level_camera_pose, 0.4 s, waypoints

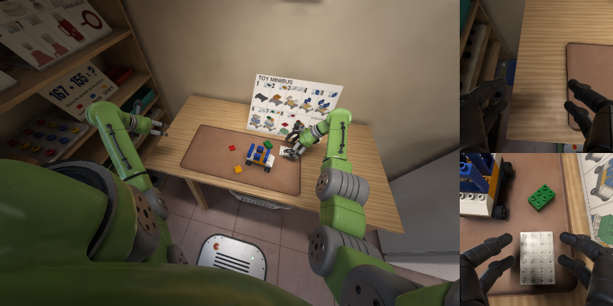R 304 644 478, -46 88 14, 30 0 95, 64, tips 18 -40 141, 18 40 141, -18 39 141, -18 -39 141. L -341 524 492, 12 82 56, 98 0 -22, 88, tips 18 52 147, 18 -51 147, -18 -52 146, -18 52 146. Base. Head 15 56. Camera 697, 0 83 56, 100 0 0
R576661370454588514530500595064t500500500i500500500m500500500r500500500 L415631373512582556598500478088t500500500i500500500m500500500r500500500 B500500500 E500500

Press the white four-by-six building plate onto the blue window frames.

R576666370454588514530500595065 L415631373513582556598500478088
